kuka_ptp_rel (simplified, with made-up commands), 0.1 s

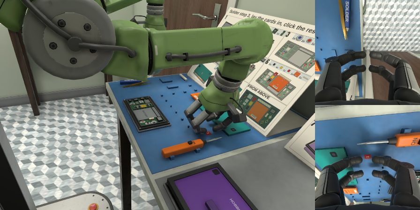R joints -2 -12 39 64 158 110 -30, 461 -126 8, 1 23 -97, -100 5 0, 19, tips 19 -18 130, 18 17 131, -18 18 130, -18 -17 130. L joints 9 -8 30 86 127 138 28, 455 256 84, 1 0 -100, 0 100 0, 6, tips 19 11 130, 18 -11 130, -18 -11 131, -18 11 130. Torso joints 818. Base. Camera 147 -485 350, 36 77 -53, 92 -39 6

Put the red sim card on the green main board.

R: PTP_REL {A1 0.02, A2 0.26, A3 -0.23, A4 -0.25, A5 0.15, A6 -0.30, A7 0.08}
R: GRIP(19.5)
L: GRIP(6.0)
